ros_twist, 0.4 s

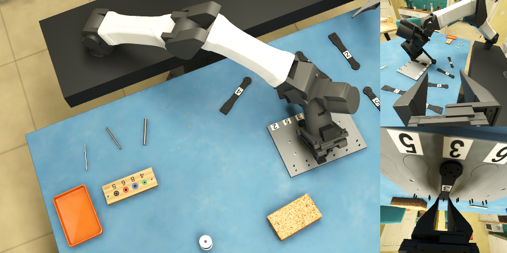R 526 93 823, 69 0 -73, 0 100 0, 21. L 260 251 995, 34 -88 -33, -89 -41 19, 75. Camera 802 -250 2045, -35 6 -93, 36 93 -7

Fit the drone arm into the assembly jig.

right_twist: {linear: {x: 0.000, y: -0.008, z: 0.000}, angular: {x: -0.03, y: -0.01, z: 0.00}}
right_gripper: {position: 0.034}
left_twist: {linear: {x: 0.000, y: 0.000, z: 0.000}, angular: {x: 0.00, y: 0.00, z: 0.00}}
left_gripper: {position: 0.075}
